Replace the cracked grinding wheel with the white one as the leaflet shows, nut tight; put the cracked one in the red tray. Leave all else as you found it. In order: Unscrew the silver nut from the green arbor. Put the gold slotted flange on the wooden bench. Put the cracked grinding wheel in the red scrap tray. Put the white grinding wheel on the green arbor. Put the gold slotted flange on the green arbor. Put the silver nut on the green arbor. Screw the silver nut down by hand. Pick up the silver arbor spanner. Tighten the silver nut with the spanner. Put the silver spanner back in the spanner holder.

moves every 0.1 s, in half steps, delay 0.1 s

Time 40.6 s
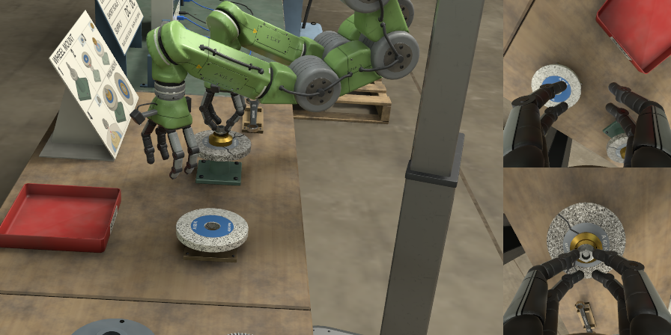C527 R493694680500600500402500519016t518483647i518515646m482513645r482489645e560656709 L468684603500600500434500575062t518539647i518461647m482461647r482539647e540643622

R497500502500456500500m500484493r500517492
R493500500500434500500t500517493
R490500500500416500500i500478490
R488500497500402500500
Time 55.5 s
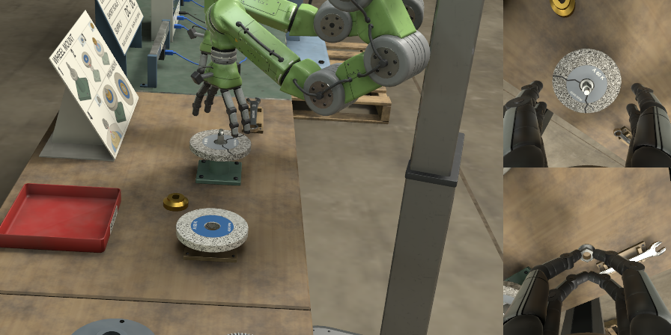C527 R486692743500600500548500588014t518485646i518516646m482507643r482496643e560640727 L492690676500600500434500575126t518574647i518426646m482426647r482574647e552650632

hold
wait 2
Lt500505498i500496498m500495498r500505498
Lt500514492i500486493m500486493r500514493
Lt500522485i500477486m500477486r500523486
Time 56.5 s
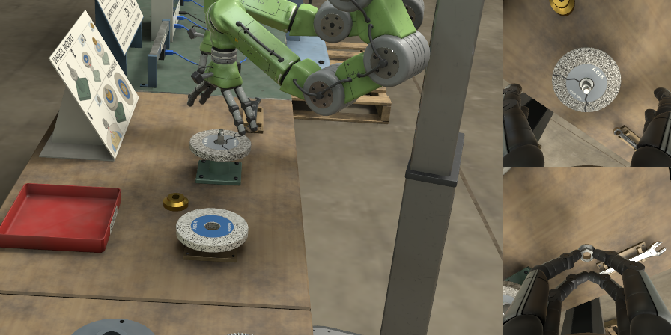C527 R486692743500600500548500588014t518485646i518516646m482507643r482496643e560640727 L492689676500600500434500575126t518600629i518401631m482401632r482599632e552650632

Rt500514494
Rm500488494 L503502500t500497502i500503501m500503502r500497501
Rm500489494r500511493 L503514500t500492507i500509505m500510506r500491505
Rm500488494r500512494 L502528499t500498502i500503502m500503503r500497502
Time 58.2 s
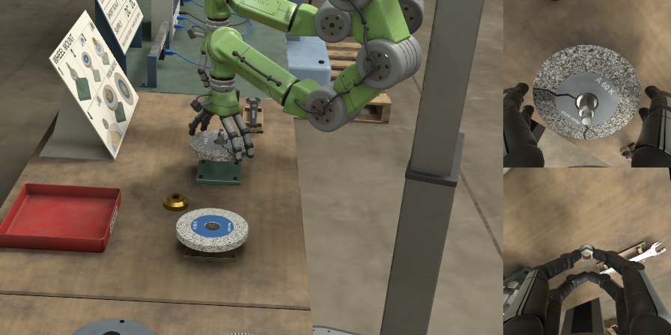C527 R486692743500600500548500588014t518485646i518516646m482507642r482496643e560640727 L492707676500600500434500575126t518588638i518411637m482411637r482589637e553658630

Lt500488507i500512508m500512507r500488508
Lt500494503m500507504
Lt500492502i500515505m500513505r500485505
Lt500478505i500538508m500536508r500464508
Lt500463506i500559506m500558506r500442505
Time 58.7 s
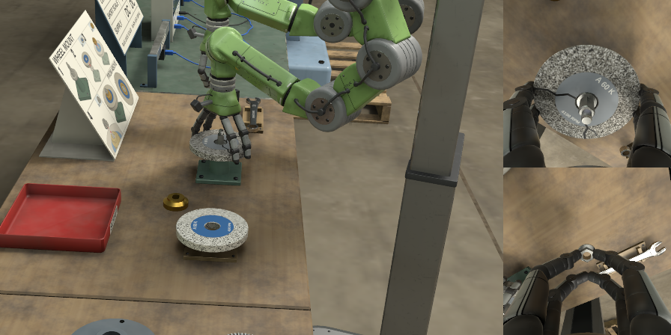C527 R486692743500600500548500588014t518485646i518516646m482507642r482496643e560640727 L492707676500600500434500575126t519577644i518421643m482421643r482578644e553658630

L502498499t500462506i500559505m500558505r500442505
L502490499
L502478499m500556505
L502462499t499465507i500554506m500553506r500446506
L502448499t499468507i500550507m500548507r500451507
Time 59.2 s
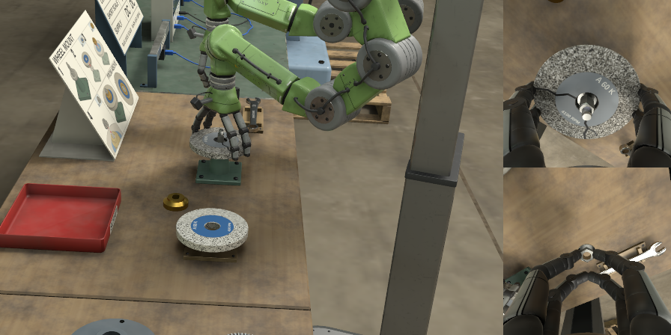C527 R485692743500600500548500588014t518485646i518516646m482507642r482496643e560640727 L492704676500600500434500575126t519576644i518423644m482423644r482577644e553658630

L499432496t499475506i500539508m500537508r500462508
L490428490t499483505i500526507m500525507r500474507
L462450469t499485505i500523507m500522507r500477507
L432480443t499480505i500529507m500528507r500470507
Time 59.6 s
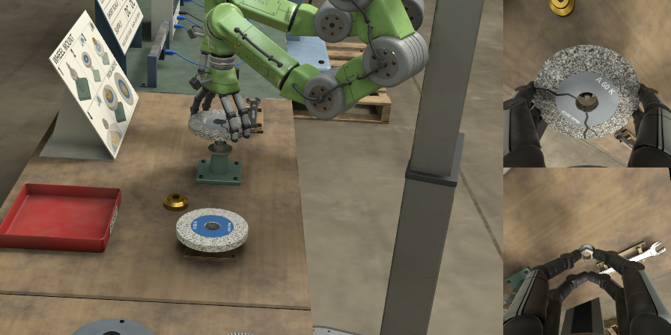C527 R486692743500600500548500588014t518485646i518516646m482507642r482496643e560640727 L490691674500600500434500575126t519577644i518422644m482422644r482578644e552652631

L418494431t499468506i500547507m500545507r500453507
L417498430t499466507i500551507m500549507r500449507
L417498430t499464507i500555506m500553506r500446506
L418498431t499462506i500556505m500555505r500444505
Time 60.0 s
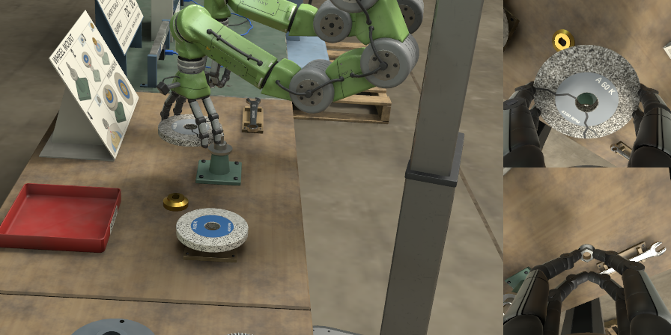C527 R485692743500600500548500588014t518485646i518516646m482507642r482496643e560640727 L472691659501600500434500575126t519576644i518422644m482423644r482577644e543649633

L421498432t499466506i500552506m500551506r500449506
L420500430t499474506i500540508m500538507r500461507
L418504431t499482505i500527507m500526507r500474507
L418508431t499490504i500516506m500515505r500485505
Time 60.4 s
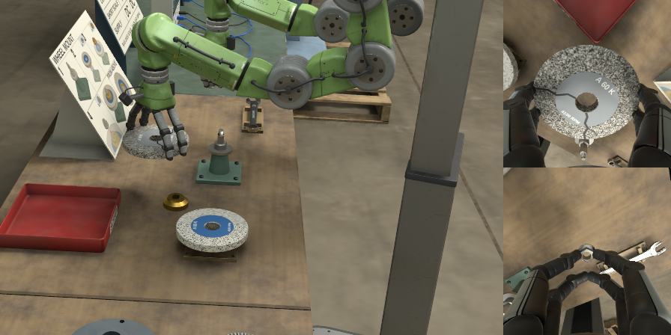C527 R486692743500600500548500588014t518485646i518516646m482507642r482496643e561640727 L454693644501600500434501575126t519577644i518422643m482423643r482577644e530647632

L420514433t499489504
L421520434t499478506i500532508m500531508r500469508
L424526435t499464507i500552507m500551507r500448507
L425532436t500462507i500557506m500555506r500444506
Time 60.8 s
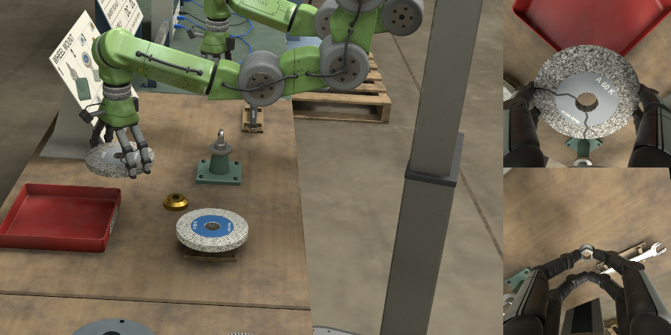C527 R485692743500600500548500588014t518485646i518516646m482507642r482496643e561640727 L436698629502600500434501575126t519576644i518422643m482422643r482577644e514644628

L426536438t499462506i500557505m500556505r500444505
L428536441i500557505
L440528450t499467506i501550507m501549507r501451506
L451520462t499472506i501542508m501541508r501459507
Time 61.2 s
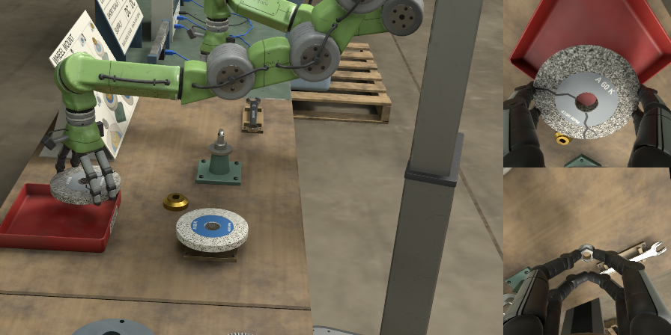C527 R485692743500600500548500588014t518485646i518516646m482507642r482496643e561640727 L420707615502600500434501575126t519576645i518422643m482423643r482576644e498639622

L465512474t499480506i501530508m501528508r501472507
L479504486t499488504i501518506m501517506r501483506e468466491
L494498495i501519506m501518506
Lt499484505i501523507m501522507r501479506
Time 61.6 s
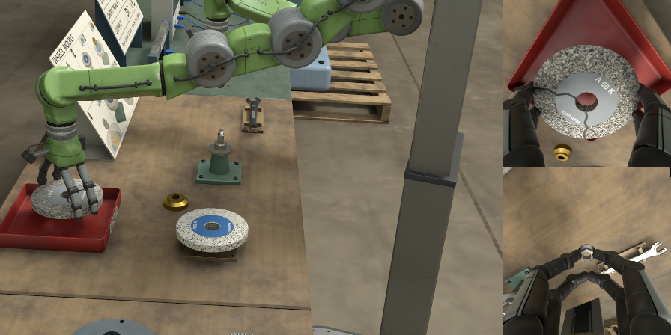C527 R485692743500600500548500588014t518485646i518516646m482507642r482496643e561640727 L413711610501600500434501575126t519577644i518421643m482422643r482578644e488631618

Lt499473507i501538508m501537508r501462508
Lt499463506i501553506m501552506r501447506
L501492502498500501500t499462506i501557506m501555506r501445505
Lt499461506i501557506m501556506r501445505
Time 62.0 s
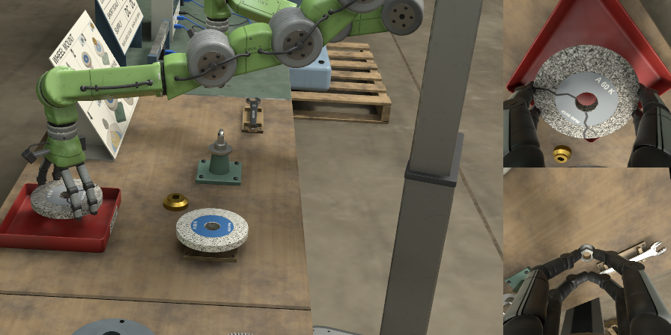C527 R486692743500600500548500588014t518485646i518516646m482507642r482496643e561639727 L413711610500600500434500575126t519576645i518422643m482423643r482576644e488631618

R504504502e496508501 L504498502t499464506i501554506m501553506r501448505
R504516502e496524501 L505512504i501554506m501553506e496516501
R504532502e496538501 L504526502t499469506i501547507m501545507r501456506e497528500
R503542500e496546501 L503534500t499472506i501542508m501540508r501461507e496540501
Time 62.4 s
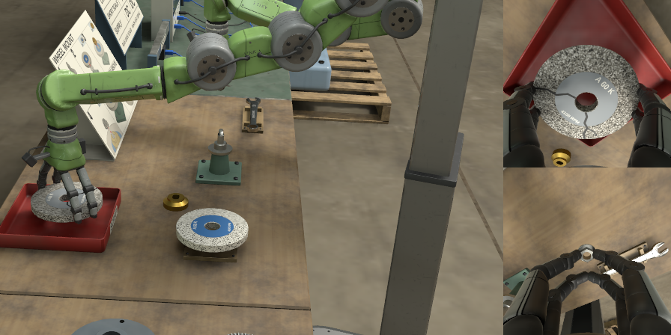C527 R486695743500600500547500588014t518485646i518516646m482507642r482496643e561642727 L413714610500600500434500575126t519576645i518422643m482422643r482576644e488633619

R503542500e496546501 L504538502t499475506i501537508m501535508r501466507e496542501
R503536500e497538500 L504532502t499477506i501533508m501532508r501469507e496534501
R504522502e497524500 L504516502t499479506i501531508m501529508r501472507e496518501
Lt499481506i501528508m501527508r501474507e496502501
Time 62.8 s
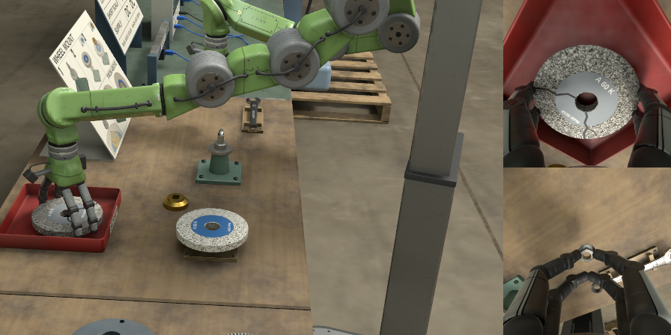C527 R485704743500600500548500588014t518485646i518516646m482507642r482496643e561651727 L413723610500600500434501575126t519576644i518422643m482422643r482577644e488642619

Lt499482505i501526507m501525507r501476507
R506500501 Li501526507m501525507r501476507
Lt499480505i501529507m501528507r501474507
Lt499470507i501544508m501543508r501459508
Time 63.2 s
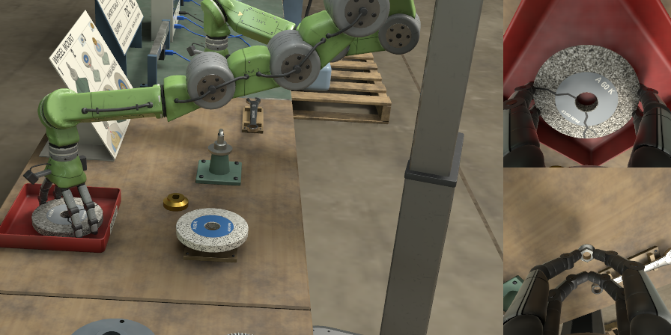C527 R486704743500600500548500588014t518485646i518516646m482507642r482496643e561652727 L413723610500600500434500575126t519576644i518421643m482422643r482577644e488643618

L503498500t499483505i501525507m501524507r501476507
Lt500499501i500502501m500502501r500498501
L506496501t500501499i500499499m500499499r500501500
Lt500502499i500498499m500498499r500502500
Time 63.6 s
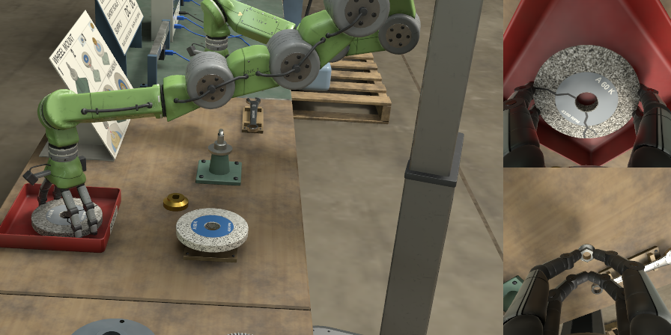C527 R486704743500600500548500588014t518485646i518516646m482507642r482496643e561652727 L413724610500600500434500575126t519578644i518421643m482421643r482578643e488643618

Lt500502499i500498499m500498499
Lt500502499i500498499m500498499r500502500
Lt500508495i500491494m500490494r500508495
Lt500509494i500489493m500489493r500510493
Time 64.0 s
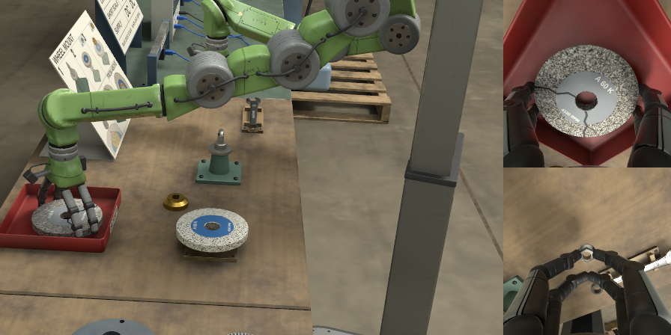C527 R486704743500600500548500588014t518485646i518516646m482507642r482496643e561653727 L413723610500600500434500575126t519580643i518418641m482418641r482581643e488643618

Li500492494m500491494r500508494
Li500497498m500497498r500504497
Li500502501m500501501r500501499
Li500502502m500503502r500499500
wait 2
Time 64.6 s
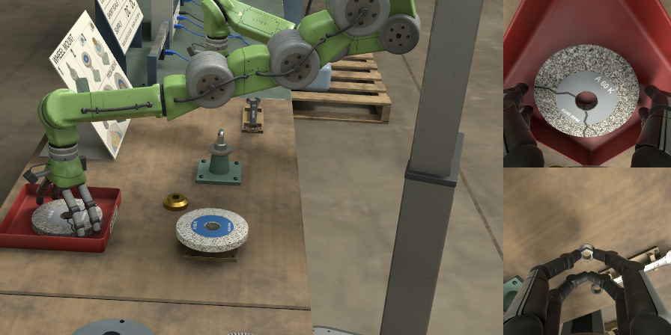C527 R486704743500600500548500588014t518485646i518516646m482507642r482496643e561653727 L413723610500600500434500575126t519589637i518411637m482410637r482589637e488643618

hold
hold
L505494504
hold
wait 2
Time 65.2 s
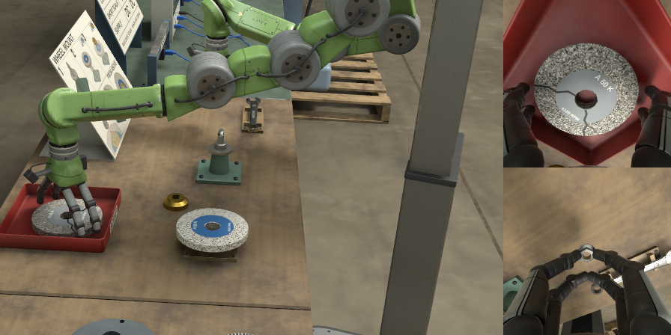C527 R486704743500600500548500588014t518485646i518516646m482507642r482496643e561653727 L413723610500600500434500575126t519589637i518411637m482411637r482588637e488643619

R503496500 L503494500
R503486500e496488501 L504484502e498490501
R503474500i499475487e496474501 L506470501e498476501
R503464500i499475487e496464501 L504462499e497462500
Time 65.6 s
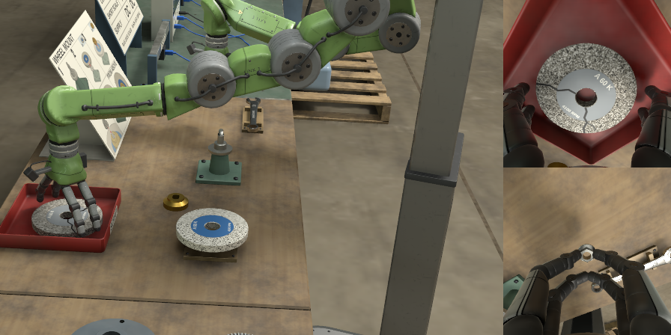C527 R486702743500600500548500588014t518485646i518516646m482507642r482496643e561652727 L413721610500600499434500575126t519589637i518411637m482411637r482588637e488643619

R504468502i499475487e496466501 L506466501e496462501
R504480502i499475487e496478501 L504478502e496474501
Ri499475487 Le496490501
Ri499475487
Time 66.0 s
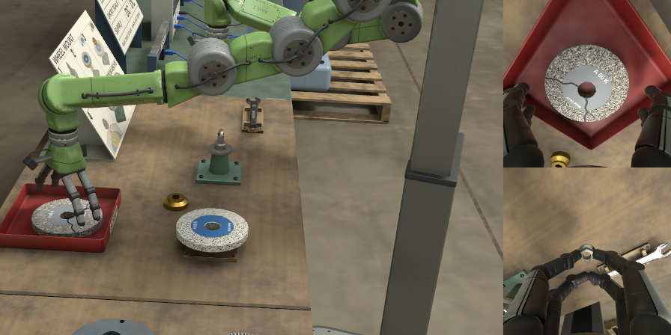C527 R486697743500600500548500588014t518485646i518516646m482507642r482496643e561645727 L413715610500600500434500575126t519589637i518411637m482411637r482588637e488636619

Ri499475487
Ri499475487
R503498500i499475487
Ri499475487
Ri499475487
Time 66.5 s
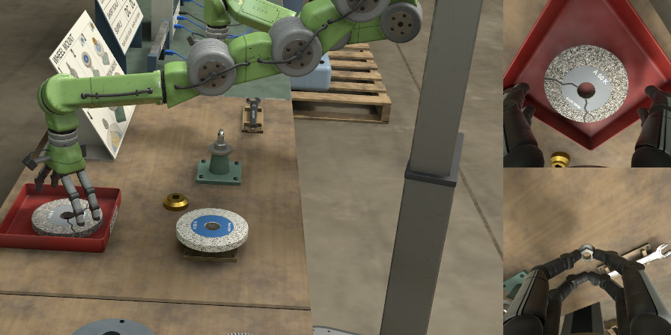C527 R486697743500600500548500588014t518485646i518516646m482507642r482496643e561645727 L413715610500600500434500575126t519589637i518411637m482411637r482588637e488636619

Ri498475487
Ri498475487 L512498499t500501499i500499499m500499499r500502499
Ri498475487 L531494494
Ri498475487 L554490489
